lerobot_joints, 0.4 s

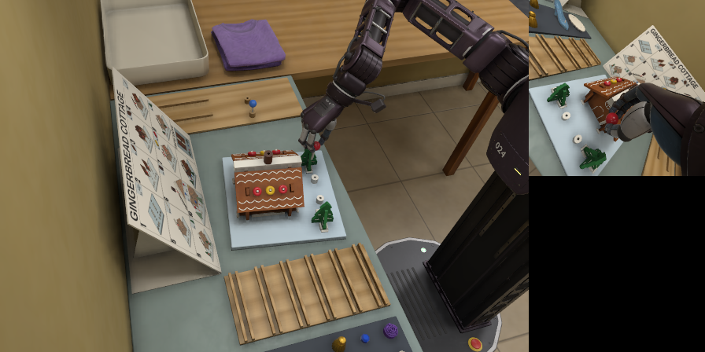R joints 118 59 -119 120 71 -53 52, 491 -176 1013, 0 -1 -100, 95 30 0, 15, tips 13 24 104, 20 53 106, 5 52 105, -8 36 47, -18 35 43. Torso joints 653. Base. Camera 818 435 1750, -20 -58 -79, -96 26 5
{"j1.pos": 117.8, "j2.pos": 58.5, "j3.pos": -119.1, "j4.pos": 120.0, "j5.pos": 70.9, "j6.pos": -53.1, "j7.pos": 51.6, "grip.pos": 19, "thumb_x.pos": 12.6, "thumb_y.pos": 24.3, "thumb_z.pos": 104.1, "index_x.pos": 20.1, "index_y.pos": 52.6, "index_z.pos": 105.5, "middle_x.pos": 5.3, "middle_y.pos": 52.1, "middle_z.pos": 104.8, "ring_x.pos": -8.3, "ring_y.pos": 36.0, "ring_z.pos": 47.0, "little_x.pos": -18.4, "little_y.pos": 34.8, "little_z.pos": 42.8, "t1.pos": 653.2, "forward.pos": 0.0, "left.pos": 0.0, "turn_left.pos": 0.0}

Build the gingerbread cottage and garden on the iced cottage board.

{"j1.pos": 108.0, "j2.pos": 51.2, "j3.pos": -118.0, "j4.pos": 123.0, "j5.pos": 58.0, "j6.pos": -50.8, "j7.pos": 63.0, "grip.pos": 1, "thumb_x.pos": 13.5, "thumb_y.pos": 32.9, "thumb_z.pos": 102.0, "index_x.pos": 19.2, "index_y.pos": 47.9, "index_z.pos": 104.3, "middle_x.pos": 5.1, "middle_y.pos": 49.7, "middle_z.pos": 103.8, "ring_x.pos": -8.6, "ring_y.pos": 36.3, "ring_z.pos": 47.5, "little_x.pos": -18.2, "little_y.pos": 34.9, "little_z.pos": 42.8, "t1.pos": 653.2, "forward.pos": 0.1, "left.pos": -0.1, "turn_left.pos": 0.0}
